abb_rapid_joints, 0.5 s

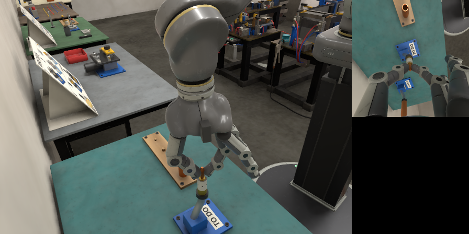R joints 11 59 22 55 -43 85 -165, 771 4 187, -5 3 -100, -86 51 6, 3, tips 0 -15 175, 30 95 176, 0 11 178, -30 95 176. Torso joints 854. Camera 1031 270 561, -50 -66 -55, -77 63 -6
MoveAbsJ [10.7,58.7,22.5,55.5,-42.9,85.1,-165.5], vmax, fine, tool0;
g_MoveTo 3.3;
Set_thumb [0.0,-15.2,175.2];
Set_index [30.3,94.6,176.5];
Set_middle [0.0,11.5,177.8];
Set_ring [-30.3,95.2,176.3];
Set_torso [853.7];

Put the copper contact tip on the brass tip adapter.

MoveAbsJ [10.7,59.1,22.6,55.2,-43.2,85.2,-167.5], vmax, fine, tool0;
g_MoveTo 0.0;
Set_thumb [0.0,-7.9,172.0];
Set_index [30.3,94.7,175.7];
Set_middle [0.0,-2.0,171.7];
Set_ring [-30.3,94.8,176.5];
